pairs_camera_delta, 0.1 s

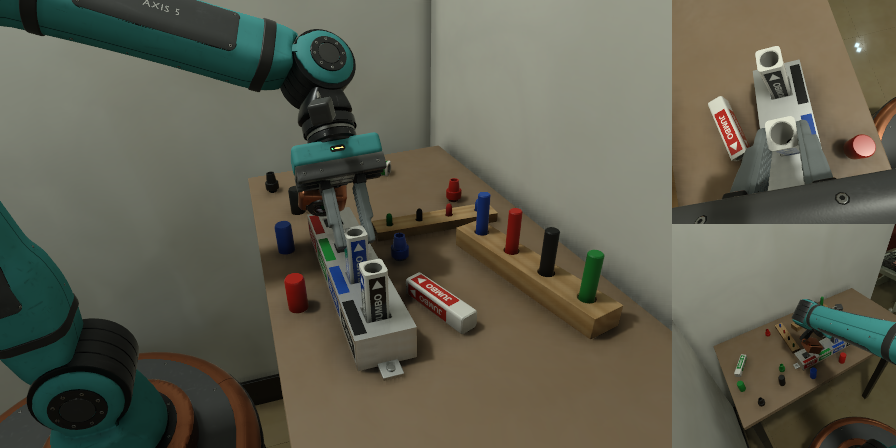R 23 15 582, 22 96 -19, -97 19 -15, 25. Camera 402, -9 -87 -49

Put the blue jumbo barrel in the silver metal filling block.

position x=+0 y=+5 z=+2 rotation rx=+0.7 ry=-0.2 rz=+0.2 grip=-24
